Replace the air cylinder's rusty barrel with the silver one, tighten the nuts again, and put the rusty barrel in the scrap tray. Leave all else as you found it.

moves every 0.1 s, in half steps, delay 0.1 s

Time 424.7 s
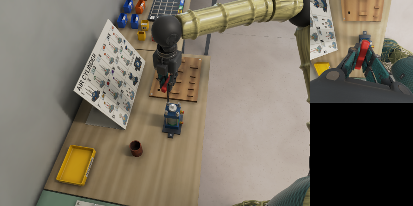C555 R501663385499600500579501438017e616617420

R501500496498608499500e509462474
R500500497498610499500
R500500497498610499500e507460467
R498500496500612497500
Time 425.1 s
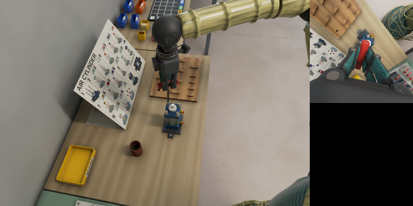C555 R501663385499600500509500400017e618609414

R498500496501614498500e504454459
R500500497501612498500
R498500499500612500500e506452453
R498500499501614498500
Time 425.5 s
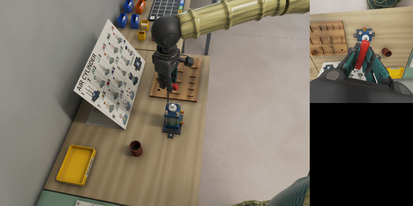C555 R501663385499600500432499427017e620599405

R498500499500618497500e498448438
R500500497501618498500e498450435
R501500498501618498500
R500500500500618497500e489446420
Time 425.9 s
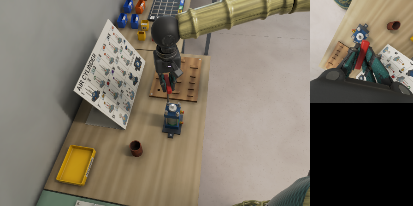C555 R501664385499600499400499506017e620587390

R498500499501618496500e483450415
R498500499501618496500e479450408
R498500499503618497500e477452401
R501500498503612497500
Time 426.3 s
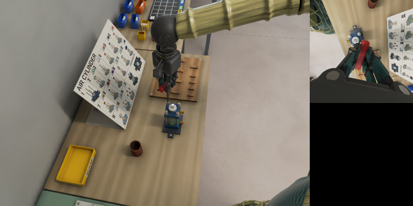C555 R500664385499600499441500581017e617577372

R501500498503596497500e472468410
R501500498501568496500
R500500500501532496500
hold
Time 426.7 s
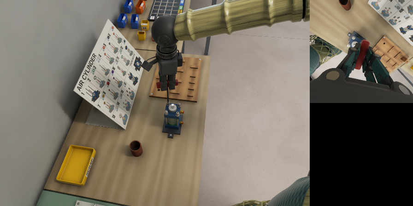C555 R500664385499600499488500599017e613572359

hold
hold
R501490498500494497500
R501482498500486497500
R501482498501462498500e512510532
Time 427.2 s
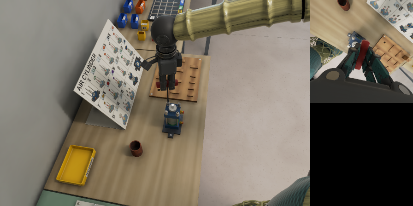C555 R500662385499600499486501599017e613572359

R501490498501434498500e519520558
R502496501500408500500e522530582
R500498500499390502500
R498500499499382502500e516546595
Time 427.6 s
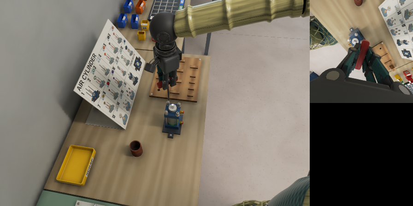C555 R500660385500600500437500578017e618578374

R498500499500382500500e512552594
R500500500500382500500
R500500500498382499500e503554579
R500500497498382499500
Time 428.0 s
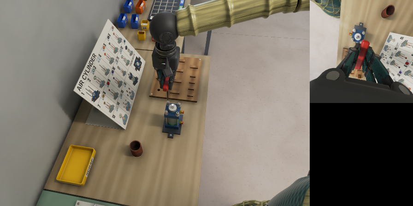C555 R500660385500600500400500500017e620589393

R498500499500382500500e497554568
R498500499499384502500
R500500500499384502500e493552557
R498500499500384500500
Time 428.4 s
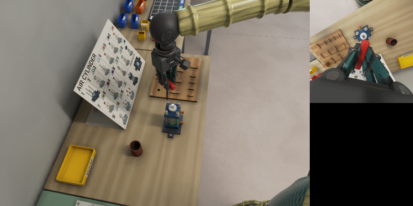C555 R500660385500600500436500423017e619600406

R498500499500386500500e488548545
R500500497500388500500
R500500500500388500500e489546538
R498500499500388500500
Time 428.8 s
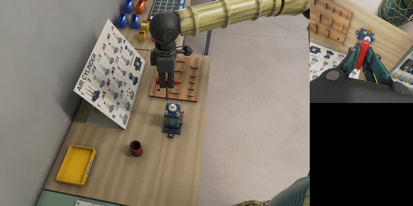C555 R500660385500600500515500401017e617610415

R498500499498388499500e486544532
R500500497498388499500
R500500500500390500500e488540526
R498500499499392502500
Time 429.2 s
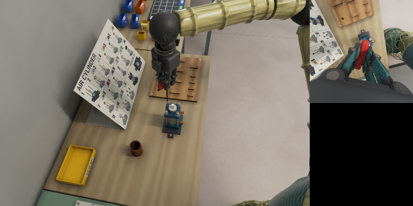C555 R500660385500600500583500445017e614619421

R500500497500392500500e486536522
R498500499500394500500
R498500499500394500500e487534518
R500500500500392500500
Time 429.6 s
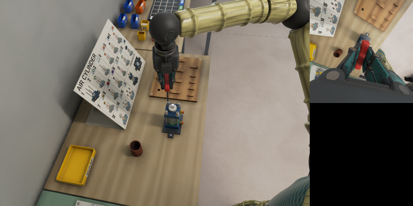C555 R500660385500600500598500521017e611626425

R500500500500392500500e487534518
R500498497498392499500
R500500497498392499500
R500500497500394500500e485532514
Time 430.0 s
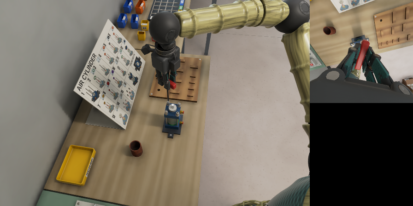C555 R500660385500600500552500585017e608632428

R498500499499406502500
R497502500500424500500
R500502500500446500500
R503502497500468500500
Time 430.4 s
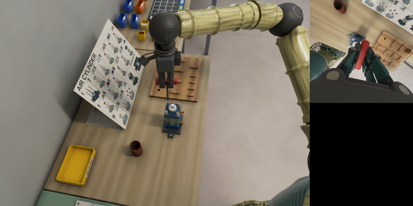C555 R499661385500600500491500600017e606637430

R501506498500486500500
R498510499
R498510499
R500508500e499510504
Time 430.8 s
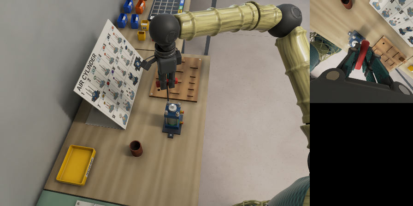C555 R500662384500600500481500598017e606638431

R500506500
R500506500
R500506497
hold
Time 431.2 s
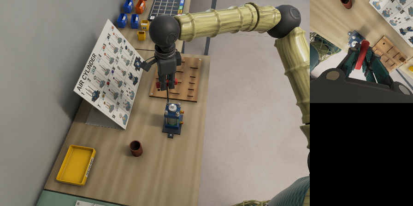C555 R500663384500600500481500598017e606639431

R500506500
hold
hold
R500500500501522498500
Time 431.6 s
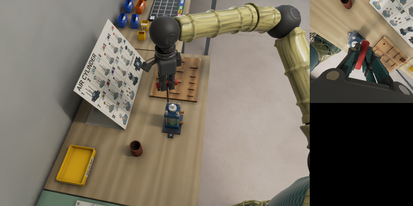C555 R500664384500600500481500598017e606639431

R500500500501554498500
R503500500500582500500e509482492
R503500500501598498500
R502500501500606497500e512474489
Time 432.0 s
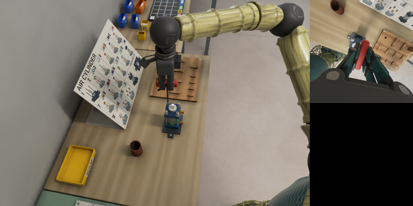C555 R500664385499600500526500597017e609635430

R502500501500608497500
R503500500500608497500e512470486
R504500498500608497500
R504500498500608497500e510470485
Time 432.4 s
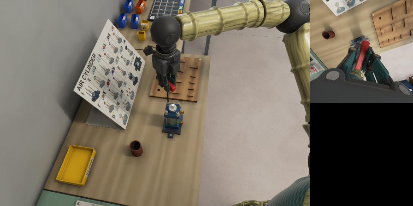C555 R500664385499600500587501549017e612628427

R503500497498610499500
R503500497498608499500
R503500497498608499500e511466481
R501500496500608497500
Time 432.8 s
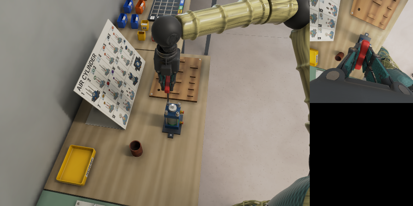C555 R501664385499600500596501471017e615621423

R501500496498608499500e507466477
R501500496498608499500
R500500497498608499500e509464474
R500500497498610499500
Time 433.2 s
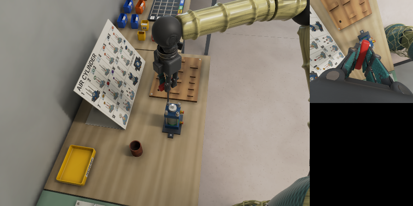C555 R501664385499600500545501411017e617613418

R500500497498612499500e507458467
R498500496501614498500e507458464
R498500496501614498500
R498500499501614498500e505452454
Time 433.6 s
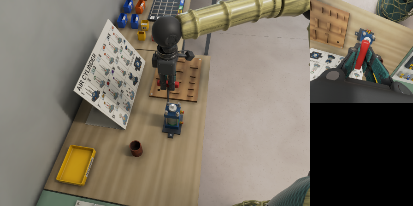C555 R501664385500600500464500407017e619604410

R498500499501612498500
R498500499500614497500e501450446
R498500499501618498500
R500500497501618498500e499446433
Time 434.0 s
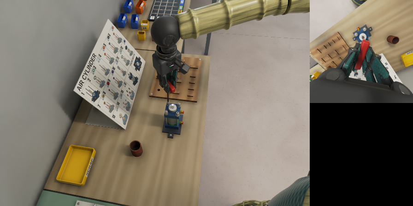C555 R500664385500600499406499466017e620593398

R501500498501618498500
R500500500500618497500e491448421
R498500499501620496500e485450416
R498500499501618496500
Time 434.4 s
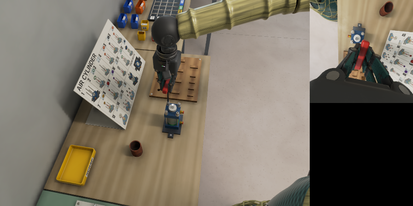C555 R500664385499600499414500551017e619582382

R501500498503614497500e477452404
R501500498503600497500
R501500498501578496500e477472428
R501500498501542496500
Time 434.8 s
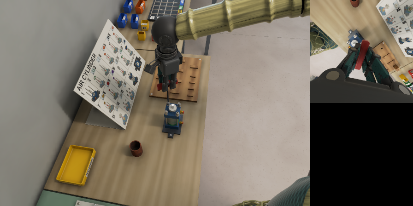C555 R500664385498600499476501597017e615574365

R501500498
hold
hold
R501490498501496496500
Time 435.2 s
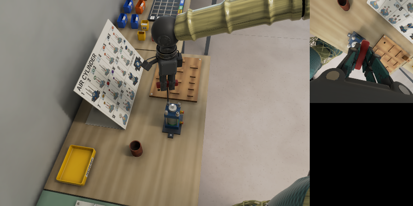C555 R500664385498600499488501599017e615573363

R501482498501488496500
R503482497503462497500e508512531
R500488497500432500500e516522558
R500496500500406500500e519534579
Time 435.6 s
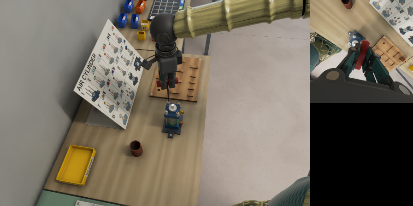C555 R500661384500600500469500595017e616576369

R500500500500390500500
R498500499499384502500e514548591
R498498499497382500500e509554592
R500500500498382499500
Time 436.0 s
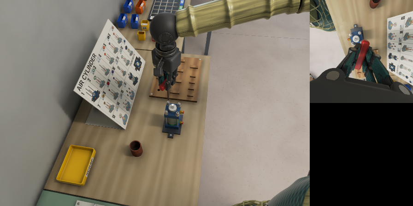C555 R500660384500600500410500543017e619585388

R500502500500382500500e502554575
R498500499500382500500
R500500500500382500500e495554564
R498500499497386500500
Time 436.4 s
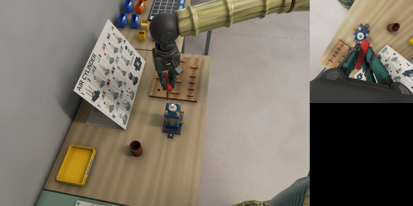C555 R500661385500600501410501457017e619597402

R498500499497388500500e493552552
R500500497500386500500
R498500499500386500500e491546542
R498500499500388500500
